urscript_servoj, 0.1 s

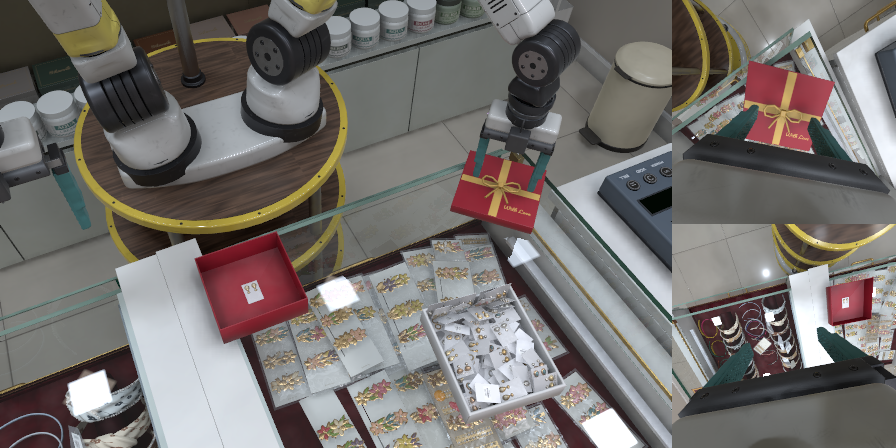R joints 2 2 -13 89 -9 87 -14, 469 -318 290, 0 0 -100, 0 100 0, 110. L joints 27 14 -3 110 -9 51 -70, 468 404 52, 0 0 -100, 72 70 0, 86. Camera 1000 -177 861, -55 26 -79, 42 91 0
servoj([0.0327, 0.0296, -0.2185, 1.5455, -0.1490, 1.5269, -0.2481]) # right
rq_move(0) # right
servoj([0.4743, 0.2484, -0.0474, 1.9210, -0.1626, 0.8972, -1.2207]) # left
rq_move(57) # left

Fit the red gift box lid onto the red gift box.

servoj([0.4751, 0.2542, -0.0481, 1.9266, -0.1634, 0.8859, -1.2202]) # left
